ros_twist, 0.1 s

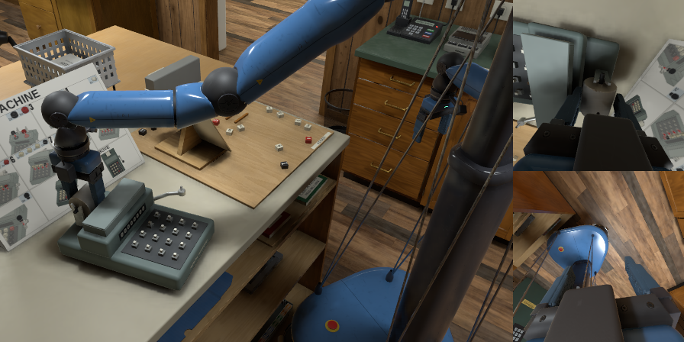R 210 -214 875, 0 0 -100, 0 -100 0, 94. L 279 784 948, 0 0 -100, 73 68 0, 61. Base. Camera -570 818 1636, 69 -38 -62, -46 -89 3

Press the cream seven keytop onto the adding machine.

right_twist: {linear: {x: 0.000, y: 0.000, z: 0.000}, angular: {x: 0.00, y: 0.00, z: 0.00}}
right_gripper: {position: 0.094}
left_twist: {linear: {x: 0.026, y: -0.030, z: 0.098}, angular: {x: 0.01, y: -0.06, z: 0.00}}
left_gripper: {position: 0.034}
cmd_vel: {linear: {x: 0.000, y: 0.000}, angular: {z: 0.00}}
